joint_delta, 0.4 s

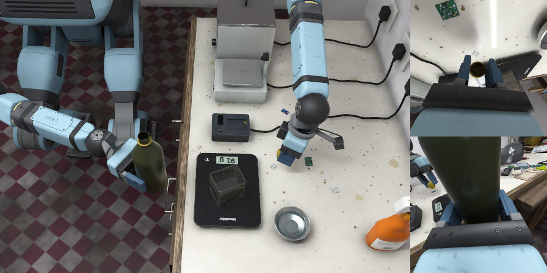R joints 43 -15 -68 63 -55 -9 -92, 588 348 811, 54 84 6, 84 -54 0, 70. L joints 94 84 -112 84 103 -67 -118, 505 696 785, 8 -17 -98, 91 -38 14, 31. Torso joints 169. Camera 1095 494 1670, -59 -1 -81, -3 100 0

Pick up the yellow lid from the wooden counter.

R501501498502502498500494 L441371455192750372392498
